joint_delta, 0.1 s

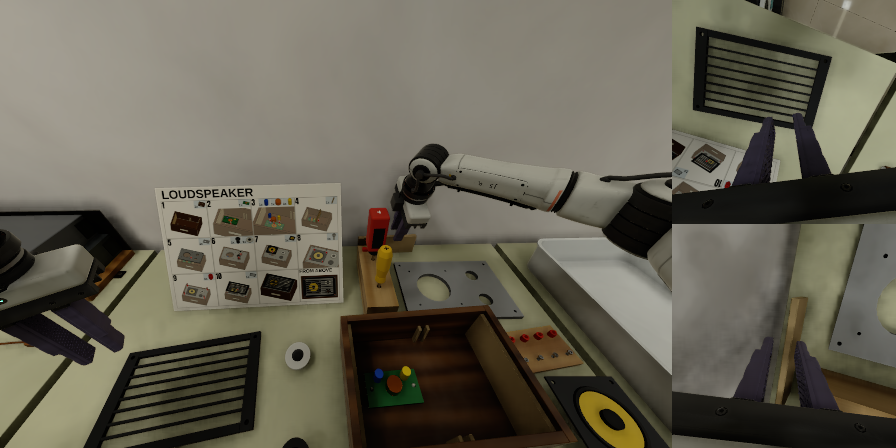R joints 87 45 -92 83 -104 74 138, 605 -288 866, 29 -4 -96, -95 13 -30, 28. L joints 114 70 -104 124 -79 93 -108, 359 300 951, 0 0 -100, -33 95 0, 24. Torso joints 323. Base. Camera 154 -16 1303, 76 -15 -63, -19 -98 0

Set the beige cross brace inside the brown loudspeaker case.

R481498495495488480504500 B500500500
